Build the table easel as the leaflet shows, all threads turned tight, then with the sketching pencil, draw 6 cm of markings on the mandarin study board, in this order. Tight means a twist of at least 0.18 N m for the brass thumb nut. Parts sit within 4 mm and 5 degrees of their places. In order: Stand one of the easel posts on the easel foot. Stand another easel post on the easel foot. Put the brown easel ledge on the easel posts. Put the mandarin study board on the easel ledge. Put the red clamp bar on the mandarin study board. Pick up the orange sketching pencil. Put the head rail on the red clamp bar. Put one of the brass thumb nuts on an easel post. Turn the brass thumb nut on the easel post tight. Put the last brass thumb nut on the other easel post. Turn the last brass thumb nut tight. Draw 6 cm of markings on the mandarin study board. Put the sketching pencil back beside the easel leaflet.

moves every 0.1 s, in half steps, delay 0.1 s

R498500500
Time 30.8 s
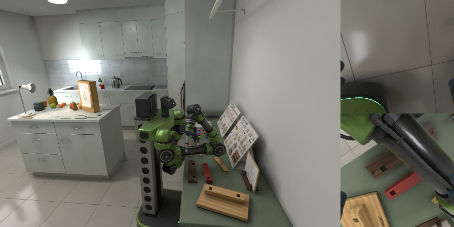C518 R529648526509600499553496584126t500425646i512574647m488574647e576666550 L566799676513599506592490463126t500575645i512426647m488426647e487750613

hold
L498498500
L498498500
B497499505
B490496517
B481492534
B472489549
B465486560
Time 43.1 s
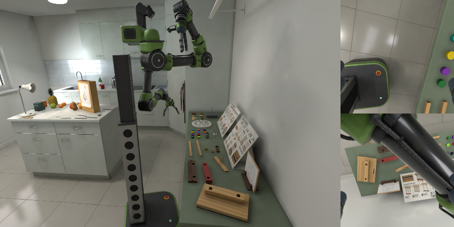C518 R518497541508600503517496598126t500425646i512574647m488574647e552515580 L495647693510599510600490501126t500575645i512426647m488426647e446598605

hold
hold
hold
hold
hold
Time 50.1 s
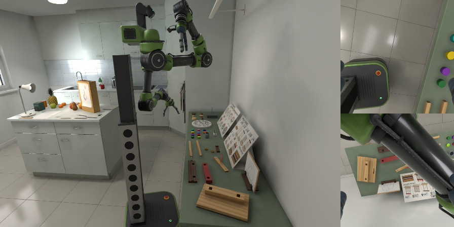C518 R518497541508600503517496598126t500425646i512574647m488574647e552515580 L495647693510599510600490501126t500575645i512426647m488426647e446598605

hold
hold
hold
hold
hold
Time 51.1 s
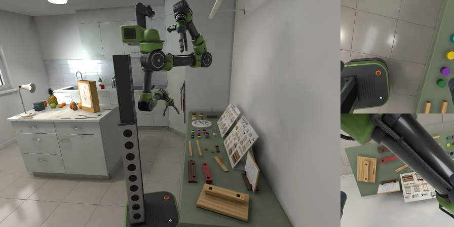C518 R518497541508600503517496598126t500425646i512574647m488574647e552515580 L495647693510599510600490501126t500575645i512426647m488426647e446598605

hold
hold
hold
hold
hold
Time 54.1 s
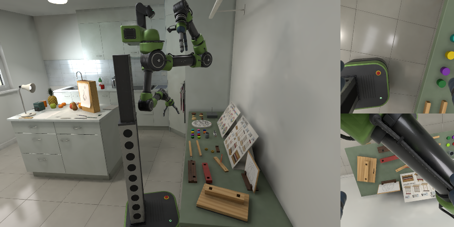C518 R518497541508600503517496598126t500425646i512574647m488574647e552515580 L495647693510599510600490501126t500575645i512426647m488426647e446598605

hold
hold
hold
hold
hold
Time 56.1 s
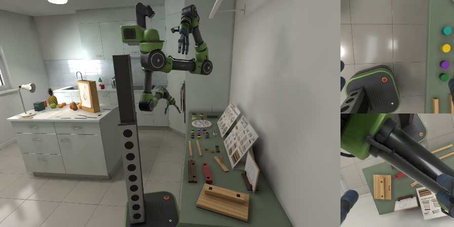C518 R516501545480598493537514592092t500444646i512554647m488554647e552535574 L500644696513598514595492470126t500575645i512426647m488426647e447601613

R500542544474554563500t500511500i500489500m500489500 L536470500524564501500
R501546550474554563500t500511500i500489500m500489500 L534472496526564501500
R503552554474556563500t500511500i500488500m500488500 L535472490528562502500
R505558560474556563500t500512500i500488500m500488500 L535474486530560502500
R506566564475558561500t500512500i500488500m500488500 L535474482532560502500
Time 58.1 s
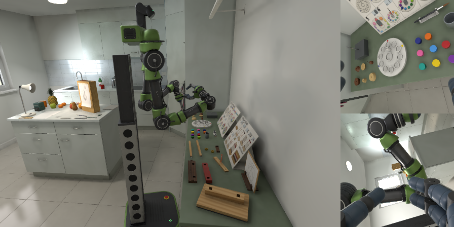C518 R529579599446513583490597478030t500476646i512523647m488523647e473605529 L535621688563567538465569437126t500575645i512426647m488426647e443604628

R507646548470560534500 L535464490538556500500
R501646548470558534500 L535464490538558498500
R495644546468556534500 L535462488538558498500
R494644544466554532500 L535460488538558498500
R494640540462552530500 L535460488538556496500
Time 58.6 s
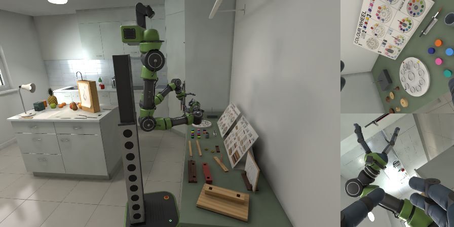C518 R531607609475520595458586471030t500476646i512523647m488523647e456604524 L542614686576559528448581472126t500575645i512426647m488426647e445604630

R496636536460550530500 L537458490538556496500
R500630530460548530500 L536458492538556496500
R505626526460546528500 L536458494536556496500
R511626521460546528500 L532464494532550498500
R513618519460544528500 L528470496528542498500
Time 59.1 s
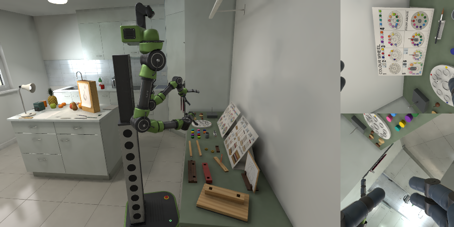C518 R532636616500543590430565469030t500476646i512523647m488523647e450601514 L550606683585552510447583517126t500575645i512426647m488426647e449605634

R511594513467534522500 L518480497520528499500
R510562509477524515500 L510486499512516499500
R508540506485518509500 L502492498506508500500
R504534506488514507500 L500494498502506500500
R502534504487512509500 L498496498502504500500
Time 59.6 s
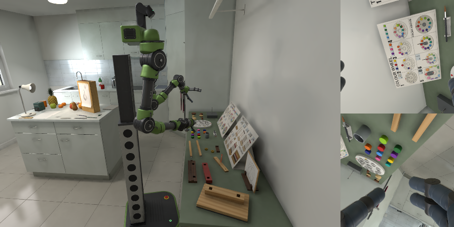C518 R535655618512562578415547475030t500476646i512523647m488523647e456602512 L554602683586551499454580539126t500575645i512426647m488426647e453605636

R502534504487510509500 L500496498502504498500
R502532502487510509500 L500496498
R504538504485514511500 L500496498502504498500
R508564508475524517500 L500496500502502500500
R511590513463534524500
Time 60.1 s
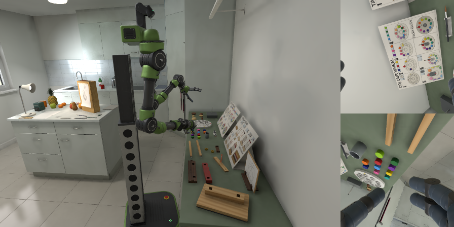C518 R536662619514569571411540479030t500476646i512523647m488523647e459603513 L554601682586550498455579541126t500575645i512426647m488426647e453605636

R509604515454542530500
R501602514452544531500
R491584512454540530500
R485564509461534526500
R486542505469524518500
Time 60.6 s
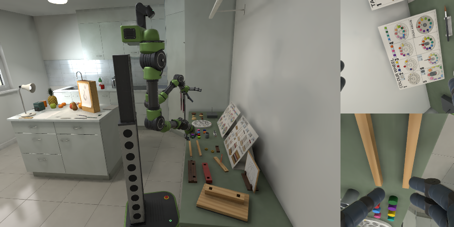C518 R538682621515588544402518497030t500476646i512523647m488523647e471605526 L555601683586551497455579542126t500575645i512426647m488426647e454605637

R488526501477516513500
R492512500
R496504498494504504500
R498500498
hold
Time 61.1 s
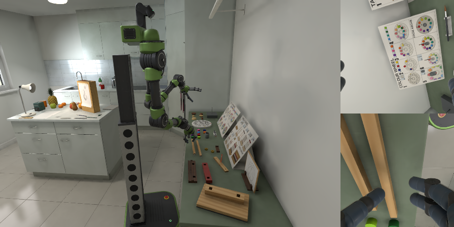C518 R535688622510595529401509507030t500476646i512523647m488523647e476605535 L555601683586550497455579542126t500575645i512426647m488426647e453605637

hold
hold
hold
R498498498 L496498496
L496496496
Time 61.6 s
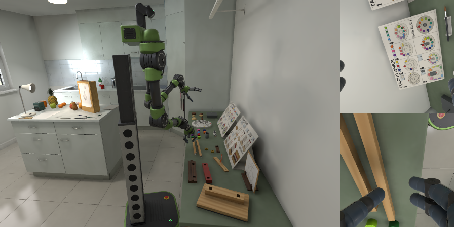C518 R535688622510595528401509507030t500476646i512523647m488523647e476605535 L555601683586550497455579542126t500575645i512426647m488426647e453605637

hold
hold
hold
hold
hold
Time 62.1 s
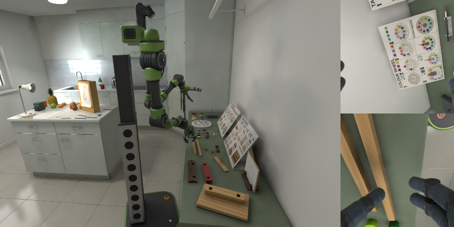C518 R535688622510595528401509507030t500476646i512523647m488523647e476605535 L554600682586550497455579542126t500575645i512426647m488426647e453605637

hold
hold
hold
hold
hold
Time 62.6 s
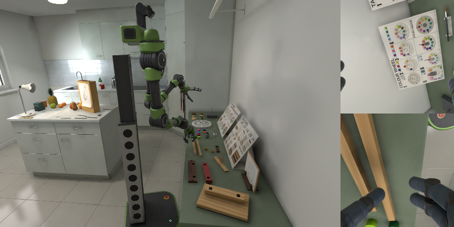C518 R535688622510595528401509507030t500476646i512523647m488523647e476605535 L554600682586550497455579542126t500575645i512426647m488426647e453605637

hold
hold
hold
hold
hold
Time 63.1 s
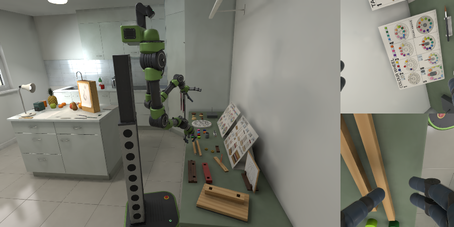C518 R535688622510595528401509507030t500476646i512523647m488523647e476605535 L554600682586550497455579542126t500575645i512426647m488426647e453605637

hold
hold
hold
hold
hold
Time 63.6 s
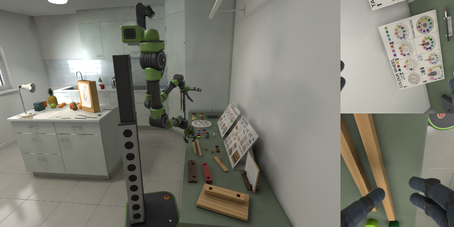C518 R535688622510595528401509507030t500476646i512523647m488523647e476605535 L554600682586550497455579542126t500575645i512426647m488426647e453605637

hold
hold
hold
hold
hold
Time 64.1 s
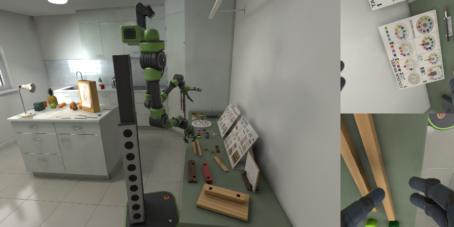C518 R535688622510595528401509507030t500476646i512523647m488523647e476605535 L554600682586550497455579542126t500575645i512426647m488426647e453605637

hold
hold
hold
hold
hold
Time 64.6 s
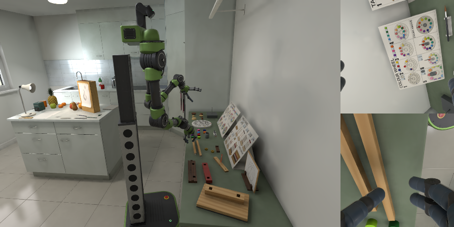C518 R535688622510595528401509507030t500476646i512523647m488523647e476605535 L554600682586550497455579542126t500575645i512426647m488426647e453605637

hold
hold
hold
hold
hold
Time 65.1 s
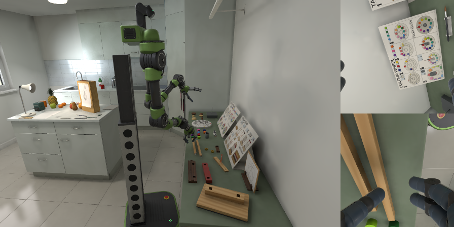C518 R535688622510595528401509507030t500476646i512523647m488523647e476605535 L554600682586550497455579542126t500575645i512426647m488426647e453605637

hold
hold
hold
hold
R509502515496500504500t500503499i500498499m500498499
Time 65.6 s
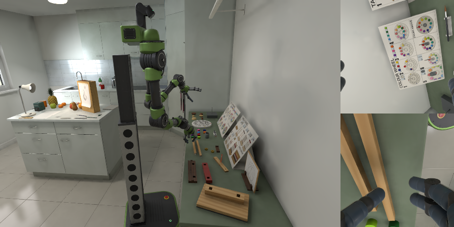C518 R535688622510595528401509507030t500476646i512523647m488523647e476605535 L554600682586550497455579542126t500575645i512426647m488426647e453605637

R522508533494498508500t500507498i500494498m500494498
R539518556489496511500t500503499i500497499m500497499
R546530565487494513500t500507498i500494499m500494499
R537542554489496511500t500498501i500502501m500502501
R522548533494498508500t500497501i500502501m500502501
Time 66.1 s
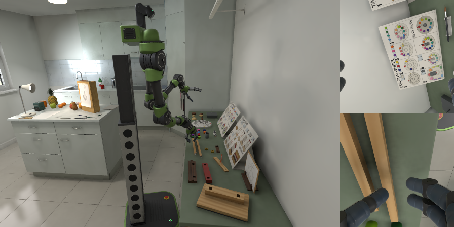C518 R542692630503597523400502504019t500482644i512518646m488518646e485602552 L554600682586550498455579542126t500575645i512426647m488426647e453605637

R507542512
R500530502
R498516496
hold
R498502498
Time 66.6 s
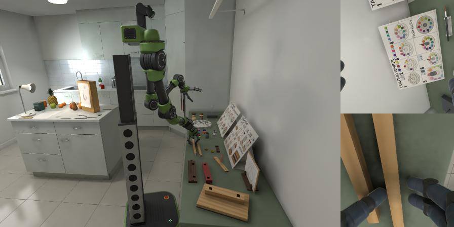C518 R543699633501598521400500504025t500478645i512520646m488521646e489599558 L554600682586550497455579542126t500575645i512426647m488426647e453605637

hold
hold
hold
Ri500501501
hold
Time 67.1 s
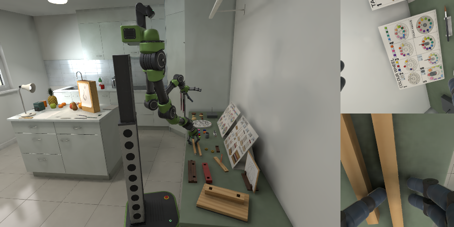C518 R543699633501598521400500504025t500478645i512520646m488521647e489599558 L554601682586550497455579542126t500575645i512426647m488426647e453605637

hold
Rt500504500i500496501m500495500
hold
Rt500504500m500495500
Rt500504500i500495500m500495500
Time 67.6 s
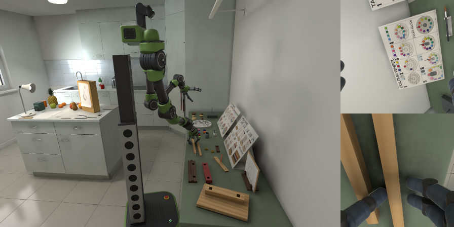C518 R543699633501598521400500504021t500480645i512520647m488518647e489599558 L554600682586550497455579542126t500575645i512426647m488426647e453605637

Rt500504500i500494500m500495500
Rt500504500m500495500
Rt500499500i500494500m500499500
Ri500494500
Ri500494500m500500499
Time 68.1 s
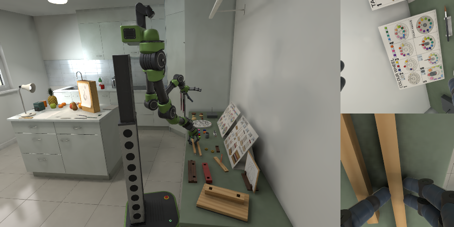C518 R543699633501598521400500504014t500483646i512515647m488514647e489599558 L554601682586550497455579542126t500575645i512426647m488426647e453605637

Ri500494500
Rt500502499i500498499m500498499
Rt500510497i500493497m500492498
Rt500517493i500488494m500487495
Rt500519492i500486494m500485494
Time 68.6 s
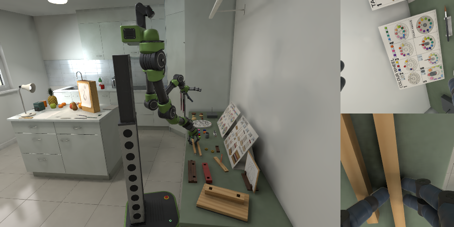C518 R543699633501598521400500504012t500483645i512512646m488512646e489599558 L554601682586550497455579542126t500575645i512426647m488426647e453605637

R498500496i500486494
R498492496
R498476496500500498500
R498448498504502494500t500514495i500489496m500488496
R496428498509502488500t500511495i500490496m500490496
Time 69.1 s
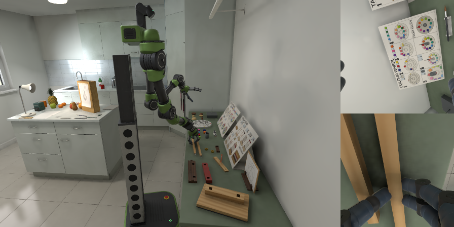C518 R543697633501598521400500504010t500484645i512512646m488512646e488600556 L555601682586550497455579542126t500575645i512426647m488426647e453605637

R496424498513502487500
R496436496511502487500t500513495i500489496m500489496
R498458496t500515494i500487495m500487495
Rt500517493i500486494m500486494
Rm500485494
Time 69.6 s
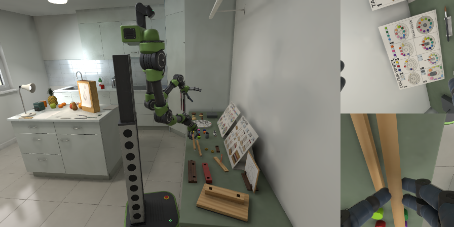C518 R543685633509596527400508505010t500484644i512512646m488512646e482603548 L554600682586550497455579542126t500575645i512426647m488426647e453605637

hold
hold
hold
hold
hold
